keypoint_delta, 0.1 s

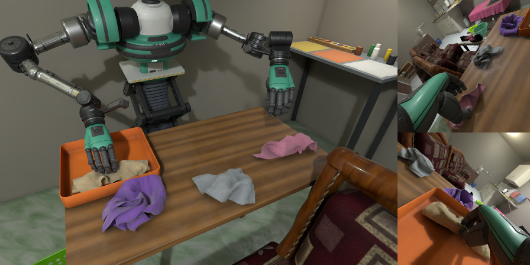R -265 509 552, 12 96 -24, 41 -27 -87, 0, tips 16 45 122, 21 58 125, 4 57 124, -12 54 122, -28 56 109. L 242 385 710, 0 100 1, 6 -1 100, 44, tips 15 -17 124, 21 -77 125, 4 -77 125, -13 -78 122, -28 -79 110. Base. Camera 541, 0 56 83, 100 -1 0

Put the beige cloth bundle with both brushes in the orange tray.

R501498500494504509502498490t499489502i500502500m500504501r500507500l500505500 L500500500500500504500500495t500500500i500501500m500501500r500500500l500500500 B500500500
